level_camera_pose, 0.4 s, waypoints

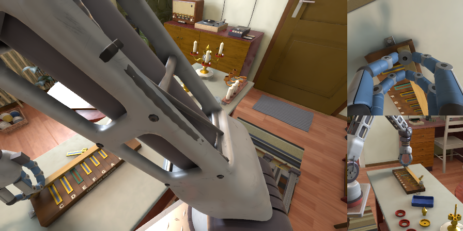R -410 444 151, 1 100 -1, -53 1 85, 19, tips 19 -17 146, 18 18 146, -18 5 142, -18 -5 142. Base. Camera 514, 0 71 71, 100 0 0
R397611288501600499447501585019t500500500i500500500m500500500r500500500 B500500500

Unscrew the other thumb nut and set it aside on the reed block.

R394611290501600500401501513005t500521491i500469485m500485492r500516492
